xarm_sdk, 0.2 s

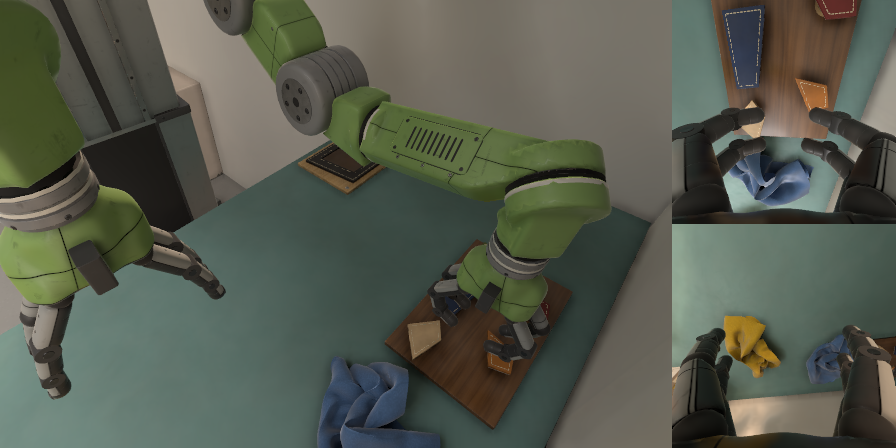R 370 -117 225, 0 0 -100, 0 100 0, 126, tips 18 -74 147, 18 74 147, -18 74 147, -18 -74 147. L 566 219 76, -2 0 -100, 99 13 -2, 44, tips 18 33 134, 18 -27 131, -18 -27 131, -18 27 131. Base. Camera 639 -101 546, -53 47 -71, 66 75 0
right.set_servo_cartesian([370.4, -117.4, 225.3, -180.0, 0.0, 180.0])
right.set_gripper_position(850)
right.move_thumb(18.4, -73.8, 146.7)
right.move_index(18.4, 73.6, 146.7)
right.move_middle(-18.4, 73.6, 146.7)
right.move_ring(-18.4, -73.6, 146.7)
left.set_servo_cartesian([565.9, 218.7, 76.5, -178.9, 0.1, 97.2])
left.set_gripper_position(298)
left.move_thumb(18.4, 32.7, 133.9)
left.move_index(18.4, -27.4, 130.5)
left.move_middle(-18.4, -27.4, 130.5)
left.move_ring(-18.4, 27.5, 130.5)
base.move(0.0, 0.0, 0.0)

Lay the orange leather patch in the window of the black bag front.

right.set_servo_cartesian([370.5, -117.5, 225.0, -180.0, 0.0, 180.0])
left.set_servo_cartesian([598.0, 232.5, 56.5, -180.0, 0.1, 112.7])
left.set_gripper_position(248)
left.move_thumb(18.4, 26.5, 131.1)
left.move_index(18.4, -26.0, 130.2)
left.move_middle(-18.4, -26.0, 130.2)
left.move_ring(-18.4, 26.0, 130.2)
base.move(0.1, 0.0, 0.0)
